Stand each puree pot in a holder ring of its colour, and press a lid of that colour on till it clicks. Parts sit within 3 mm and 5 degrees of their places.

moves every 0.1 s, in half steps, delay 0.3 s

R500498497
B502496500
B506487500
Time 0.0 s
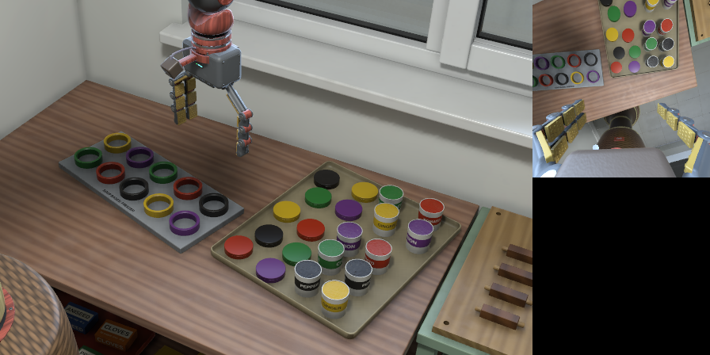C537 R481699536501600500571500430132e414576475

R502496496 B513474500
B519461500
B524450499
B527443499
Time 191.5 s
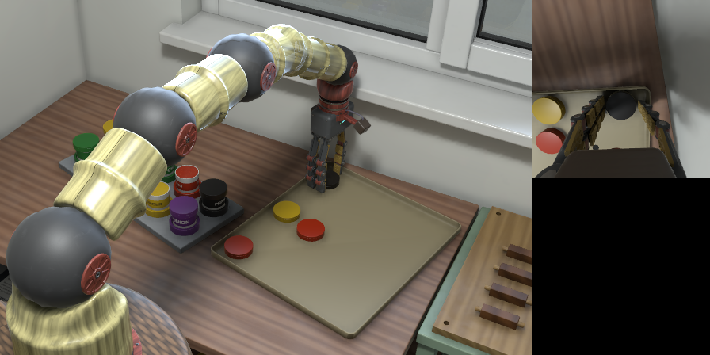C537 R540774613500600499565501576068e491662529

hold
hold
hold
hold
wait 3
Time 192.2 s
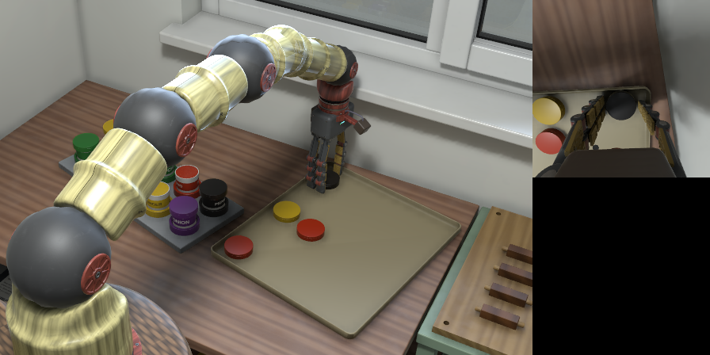C537 R540775613500600499565501576068e491662529

hold
hold
hold
hold
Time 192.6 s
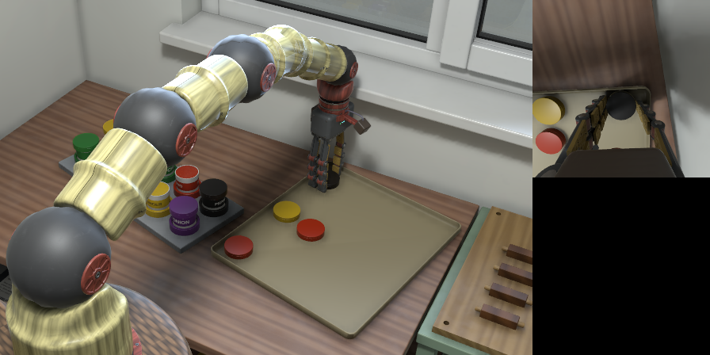C537 R540774613500600499565501576057e491662529

R499486496
R499468496
R489446496
R470432491
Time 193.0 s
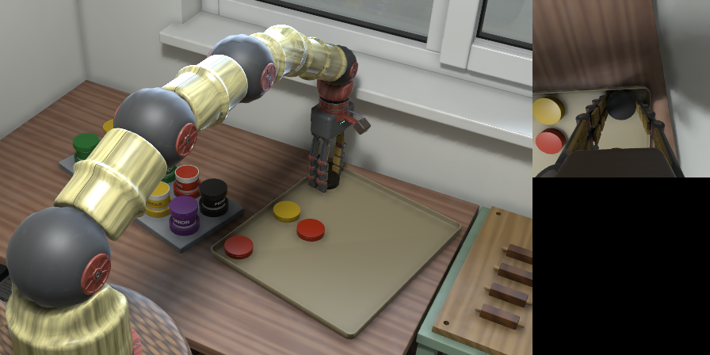C537 R540774613500600499565501576057e491662529

R442432488
R417440482
R397456480
R393468478
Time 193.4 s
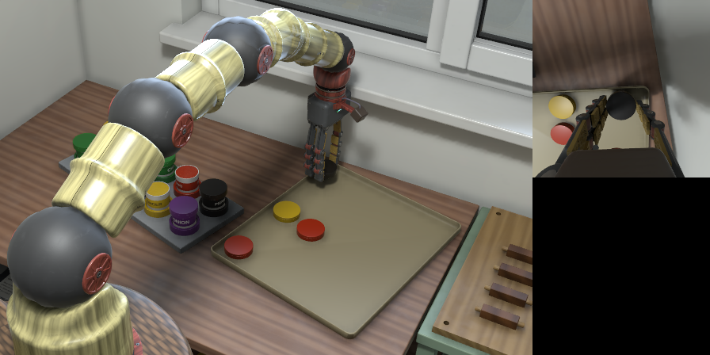C537 R536765612500600500565500576057e490654528

R391476480
R391480480
R390482478
R390484478
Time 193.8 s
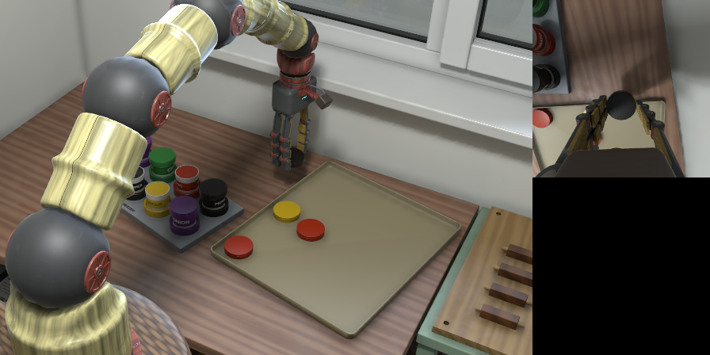C537 R516757609501600500565500576057e479637525

R390484478
R388484479
R388484479
R389486476
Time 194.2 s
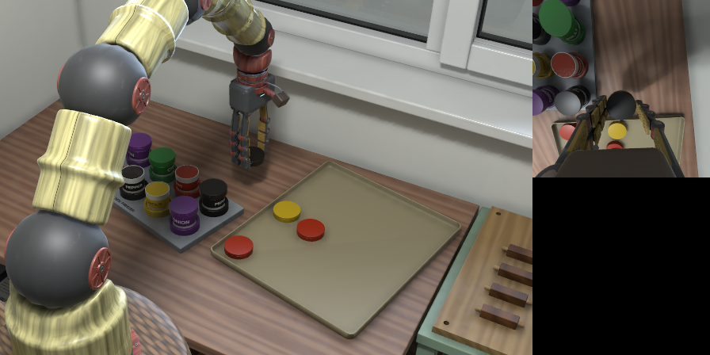C537 R494754605501600499565500576057e468626523

R390484478
R390486478
R390488481
R388492479
